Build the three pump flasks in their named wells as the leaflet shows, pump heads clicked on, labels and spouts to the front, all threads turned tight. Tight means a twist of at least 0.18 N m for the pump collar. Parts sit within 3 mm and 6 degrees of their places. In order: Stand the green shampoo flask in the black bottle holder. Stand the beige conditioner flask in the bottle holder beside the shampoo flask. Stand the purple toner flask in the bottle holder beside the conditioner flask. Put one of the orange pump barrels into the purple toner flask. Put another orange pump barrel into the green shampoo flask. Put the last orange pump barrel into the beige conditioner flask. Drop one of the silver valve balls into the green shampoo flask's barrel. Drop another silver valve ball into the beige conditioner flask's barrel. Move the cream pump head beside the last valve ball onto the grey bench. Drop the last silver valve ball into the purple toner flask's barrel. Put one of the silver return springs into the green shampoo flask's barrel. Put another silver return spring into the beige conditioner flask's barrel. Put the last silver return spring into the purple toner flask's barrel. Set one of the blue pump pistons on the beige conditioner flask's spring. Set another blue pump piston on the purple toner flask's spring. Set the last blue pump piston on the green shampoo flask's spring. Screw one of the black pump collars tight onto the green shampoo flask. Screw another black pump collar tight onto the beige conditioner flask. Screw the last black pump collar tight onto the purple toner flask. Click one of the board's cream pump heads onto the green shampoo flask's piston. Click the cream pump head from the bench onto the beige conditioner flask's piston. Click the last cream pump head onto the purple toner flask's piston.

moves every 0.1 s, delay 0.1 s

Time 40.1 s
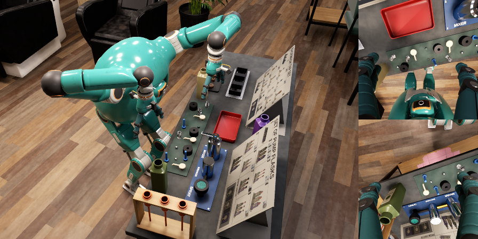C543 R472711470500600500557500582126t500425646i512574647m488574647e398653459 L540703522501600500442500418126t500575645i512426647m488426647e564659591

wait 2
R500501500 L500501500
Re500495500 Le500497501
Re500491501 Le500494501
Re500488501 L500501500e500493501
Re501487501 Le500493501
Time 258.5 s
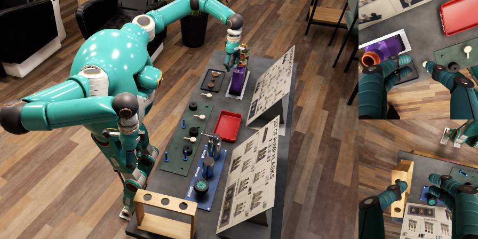C543 R466692409500600500504500600036t500473645i512526647m488526647e392641403 L564710568504600496435500424024t500521645i512480646m488480646e524653634

L467512457e515502479
L467512458500500500500
L467511458
L468511457501500500500
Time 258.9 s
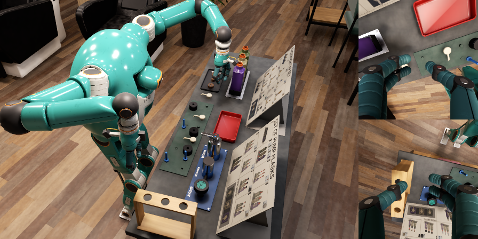C543 R467692409500600500504500600036t500473645i512526647m488526647e392641403 L551715551505600497435501424024t500521645i512480646m488480646e529654627

L468511457
L468511458
L467511458500500500500e513506457
L467511457e511505452
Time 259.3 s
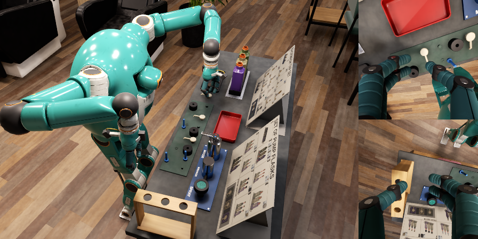C543 R467692409500600500504500600036t500473645i512526647m488526647e392641403 L536720530505600498435502424024t500521645i512480646m488480646e538658605

L467511457500500500500e508507450
L468512458e504508449
L468511458500500500500
L468511458
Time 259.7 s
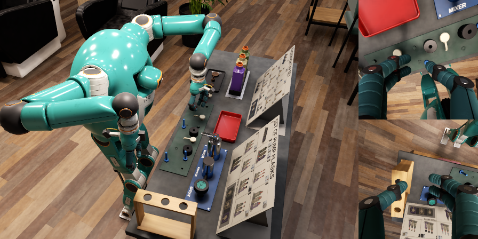C543 R467692409500600500504500600036t500473645i512526647m488526647e392641403 L523725513505600499435502424024t500521645i512480646m488480646e541660588

L468512458500500499500
L467512458
L467511457500500500500
L468511457501500500500
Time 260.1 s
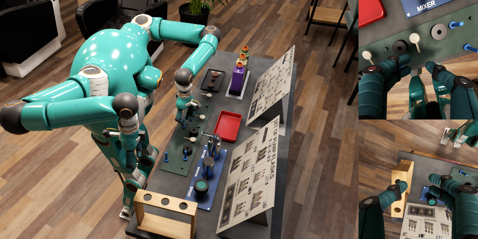C543 R467692409500600500504500600036t500473645i512526647m488526647e392641403 L507731491506600500436504424024t500521645i512480646m488480646e536665558

L468511458
L468511459
L470510461
L475508468
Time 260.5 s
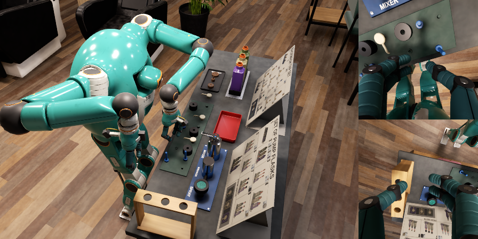C543 R466692409500600500504500600036t500473645i512526647m488526647e392641403 L493736473506600501436505424024t500521645i512480646m488480646e525668537

L482506476500500499500
L489504485
L496502494499500500500
hold
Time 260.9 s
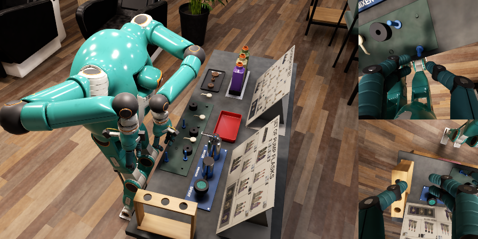C543 R466692409500600500504500600036t500473645i512526647m488526647e392641403 L488738466507600502436506424024t500521645i512480646m488480646e519669530

hold
hold
L500506501t500499500
L500514501t500496498i500503499m500503499
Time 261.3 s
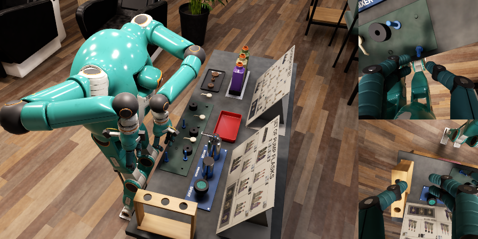C543 R466692409500600500504500600036t500473645i512526647m488526647e392641403 L488739466507600501436505424024t500521645i512480646m488480646e519670531

L500519501t500499500i500500501m500501500
L500520501t500497499i500502499m500502499
L500517500t500496499i500503499m500503499
L500513500t500499501i500502500m500501501
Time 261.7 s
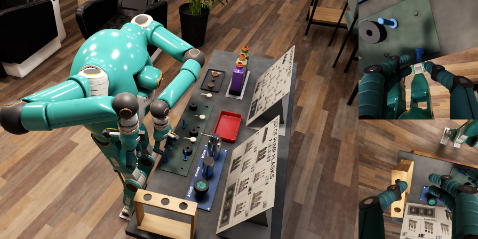C543 R467692409500600500504500600036t500473645i512526647m488526647e392641403 L488747466506600501436505424018t500517644i512482646m488483645e518675531

L500507500t500500501m500500501
Lt500502501m500500501
Lt500498500i500501500m500502500
Lt500501500m500501500
Lt500497500i500503500m500504500
Lt500496500i500504500m500505500
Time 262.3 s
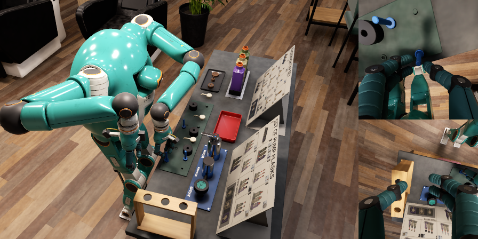C543 R466692409500600500504500600036t500473645i512526647m488526647e392641403 L488749466506600501436505424016t500517645i512484646m488484646e518676531

Li500504500
Lt500496500i500504500m500505500
Lt500496500i500504500m500505500
Lt500496500i500504500m500505500
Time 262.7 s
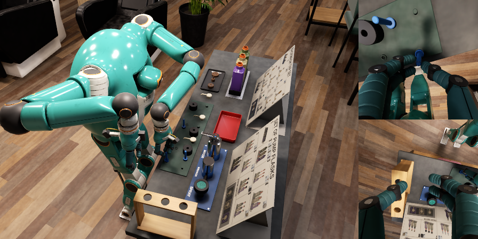C543 R466692409500600500504500600036t500473645i512526647m488526647e392641403 L488748466506600501436505424005t500512645i512488646m488490647e518676531

Lt500496500i500504500m500505500
Lt500501500i500501500m500501500
Lt500497499i500502499m500501499
Lt500497498i500503498m500501498
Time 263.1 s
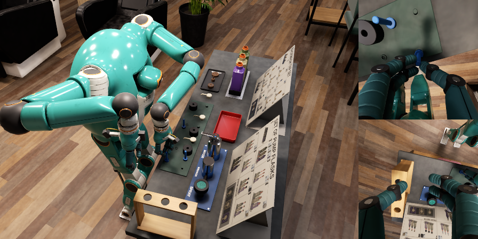C543 R466692409500600500504500600036t500473645i512526647m488526647e392641403 L488748466506600501436505424002t500511645i512490647m488494646e518676531

Lt500495498m500502499
Li500504499
Lt500497499
hold
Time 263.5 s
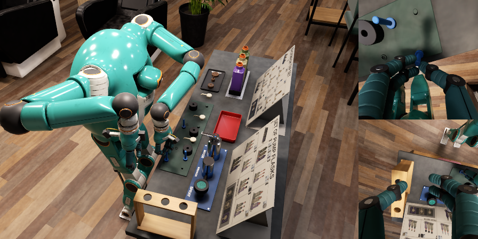C543 R467692409500600500504500600036t500473645i512526647m488526647e392641403 L488748466506600501436505424000t500509645i512489647m488495645e518676531

hold
L500489500
L501479502
L505479508
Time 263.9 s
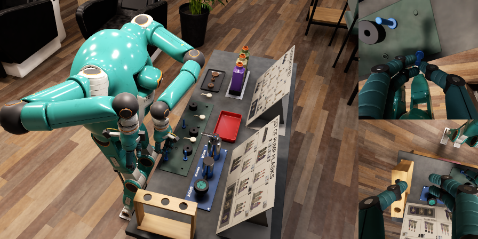C543 R466692409500600500504500600036t500473645i512526647m488526647e392641403 L488744466507600501436505424000t500509645i512489647m488495645e519673531

L511483517
L519485527
L525486535
L528486541
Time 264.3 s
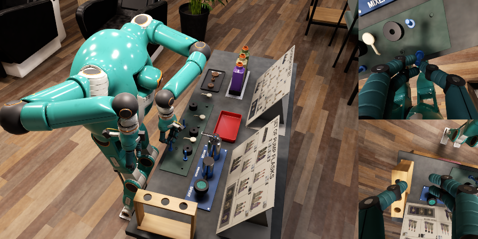C543 R467692409500600500504500600036t500473645i512526647m488526647e392641403 L496737478507600500436505424000t500509645i512489647m488495645e528668542

L529485543
L529485543
L529485542
L529485542
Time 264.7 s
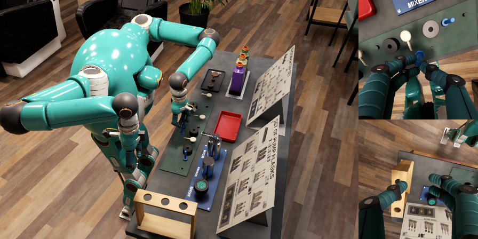C543 R466692409500600500504500600036t500473645i512526647m488526647e392641403 L509730497507600500436504424000t500509645i512489647m488495645e538663563

L529486543
L530486543
L529485542
L529485542
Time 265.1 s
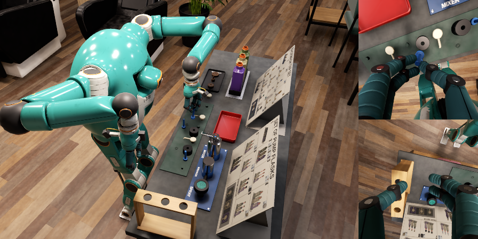C543 R467692409500600500504500600036t500473645i512526647m488526647e392641403 L521723516507600500436504424000t500509645i512489647m488495645e541659587

L529485543
L529485543
L530485542
L530485542
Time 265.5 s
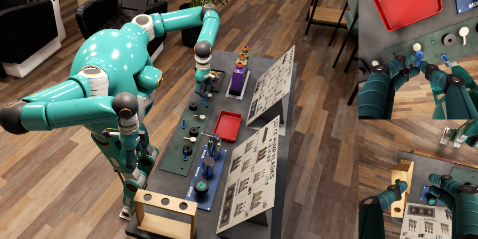C543 R466692409500600500504500600036t500473645i512526647m488526647e392641403 L534717535507600500436505424000t500509645i512489647m488495645e537655609

L530485543i500505498
L529485543
L529485542e480489535
L530485542e479489531
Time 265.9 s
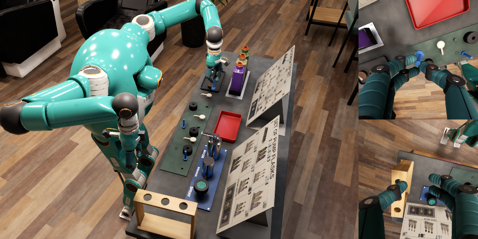C543 R467692409500600500504500600036t500473645i512526647m488526647e392641403 L547710555506600501436505424000t500509645i512490647m488495645e528651627

L530485542
L529485543
L529486543
L530485543
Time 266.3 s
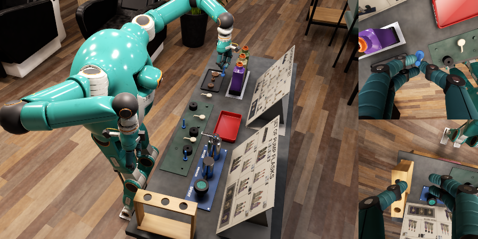C543 R466692409500600500504500600036t500473645i512526647m488526647e392641403 L558704571506600501436504424000t500509645i512490647m488495645e521649636

L530485543
L529485543
L529485542
L529485542
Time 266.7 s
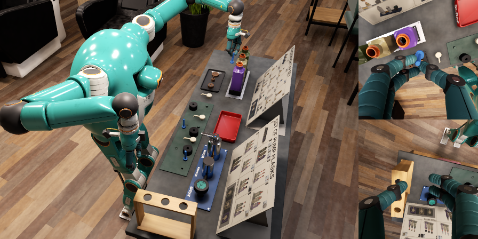C543 R466692409500600500504500600036t500473645i512526647m488526647e392641403 L573696593506600500436504424000t500509645i512490647m488495645e514647643

L529486542
L526487538e501496498
L522489533
L516497524
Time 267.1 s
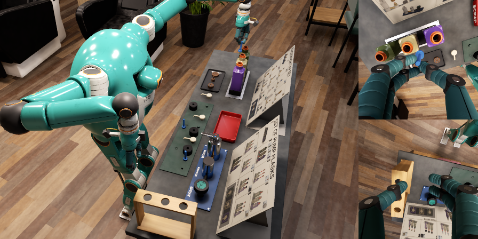C543 R467692409500600500504500600036t500473645i512526647m488526647e392641403 L584691610506600500436504424000t500509645i512490647m488495645e515646642

L511506515
L506514507
L502517502
L500512500
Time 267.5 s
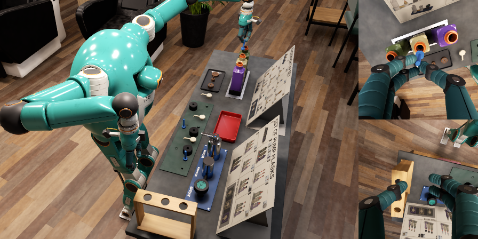C543 R467692409500600500504500600036t500473645i512526647m488526647e392641403 L587696614506600501436504424000t500509645i512490647m488495645e515648642

hold
hold
hold
L500504498501500496500
L500508497502500494500
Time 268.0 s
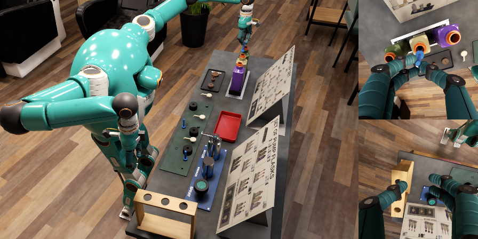C543 R466692409500600500504500600036t500473645i512526647m488526647e392641403 L587697614507600501436505424000t500509645i512490647m488495645e514648643

L500509498501500496500
L500508498
hold
hold
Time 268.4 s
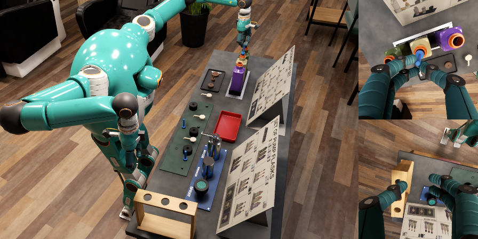C543 R466692409500600500504500600036t500473645i512526647m488526647e392641403 L587701613512599502436510424000t500509645i512490647m488495645e513649644

hold
L500500500
L500502500
L500505500
L500506500
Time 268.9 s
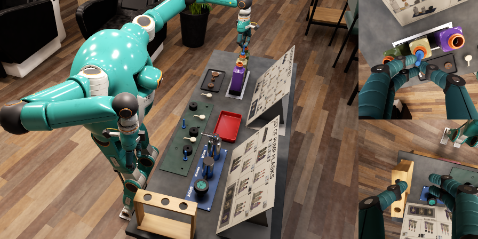C543 R466692409500600500504500600036t500473645i512526647m488526647e392641403 L587701613512599502436510424000t500509645i512490647m488495645e513649644

L500505500
L500505500
L500505500
L500505500
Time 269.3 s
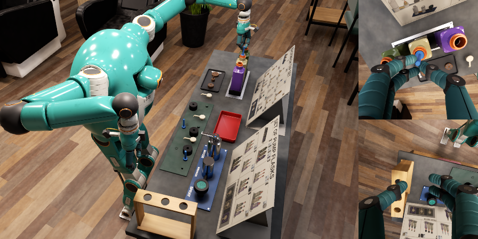C543 R466692409500600500504500600036t500473645i512526647m488526647e392641403 L587704613512599502436510424000t500509645i512490647m488495645e513650645

L500505500
L500505500
L500505500
hold
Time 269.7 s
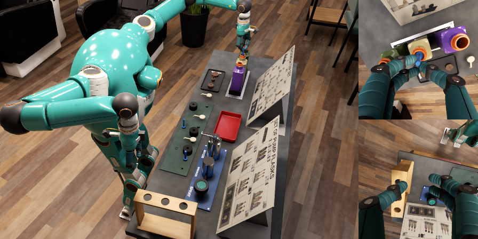C543 R466692409500600500504500600036t500473645i512526647m488526647e392641403 L587706613512599502436510424000t500509645i512490647m488495645e513650645

L500501500
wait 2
Lt500499500i500503499
Lt500499500i500501500
Lt500501500i500498500m500498500
